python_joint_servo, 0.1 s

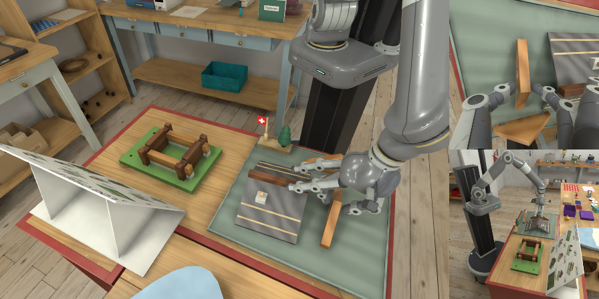R joints -61 41 -6 96 -27 56 106, 424 438 75, 15 -17 -97, 53 -82 22, 30, tips 0 -28 176, 30 122 159, 0 26 178, -30 124 157. Torso joints 752. Camera 817 610 633, -32 -62 -71, -86 51 -5
arm.servo_j([-1.058, 0.714, -0.101, 1.668, -0.466, 0.971, 1.855])
arm.gripper.move(0.030)
arm.move_thumb(0.000, -0.028, 0.176)
arm.move_index(0.030, 0.122, 0.159)
arm.move_middle(0.000, 0.026, 0.178)
arm.move_ring(-0.030, 0.124, 0.157)
torso.move(0.752)

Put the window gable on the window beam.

arm.servo_j([-1.057, 0.713, -0.100, 1.670, -0.466, 0.969, 1.854])
arm.gripper.move(0.028)
arm.move_thumb(0.000, -0.026, 0.176)
arm.move_index(0.030, 0.125, 0.156)
arm.move_middle(0.000, 0.023, 0.178)
